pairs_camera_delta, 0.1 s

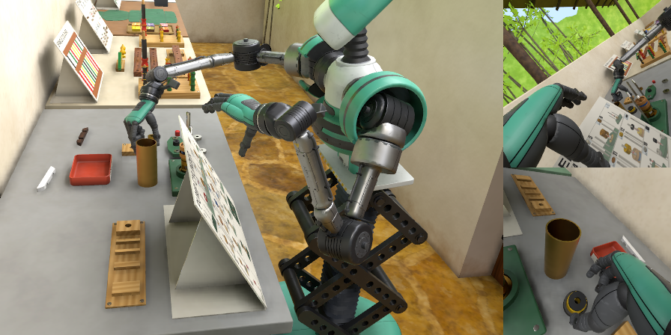R -321 -67 1472, 16 95 28, -65 31 -70, 43, tips 15 7 124, 15 86 126, 6 44 74, -10 40 66, -21 39 60. L -48 -84 1064, -45 48 75, 49 84 -23, 96, tips 15 12 123, 21 -106 124, 4 -106 125, -13 -107 122, -28 -104 102. Base. Camera 1536, 7 -89 -46

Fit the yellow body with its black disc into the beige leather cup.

R: position x=-1 y=+8 z=+5 rotation rx=+0.1 ry=+0.0 rz=+0.3 grip=+1 thumb thumb_x=+0 thumb_y=+0 thumb_z=+0 index index_x=+0 index_y=+0 index_z=+0 middle middle_x=+0 middle_y=+0 middle_z=-1 ring ring_x=+0 ring_y=+0 ring_z=-1 little little_x=+1 little_y=-1 little_z=-1 | L: position x=+0 y=+0 z=+0
